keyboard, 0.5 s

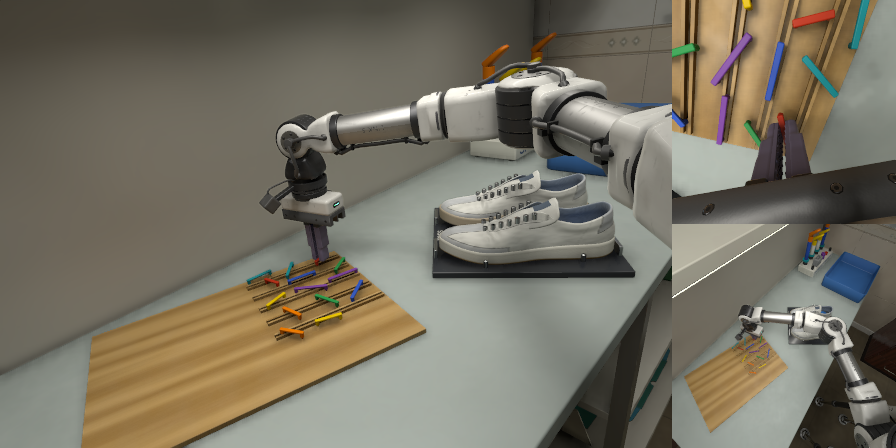R -83 372 714, 0 100 0, -81 0 58, 5. Base. Camera 1212, -6 40 91, 99 14 0

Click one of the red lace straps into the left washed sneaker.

> d49 r82 s4 q5 x5
